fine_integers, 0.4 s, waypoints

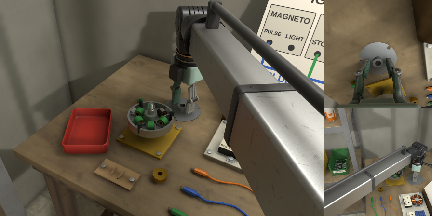R 535 -773 22, 0 0 -100, -90 44 0, 44. Base. Camera 363 -194 481, 29 -72 -62, -91 -41 5
53540,-77327,2243,16610,-26665,61,4354,0,0,0

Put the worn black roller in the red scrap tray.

53871,-75438,7978,16115,-26947,5,3050,2,0,0
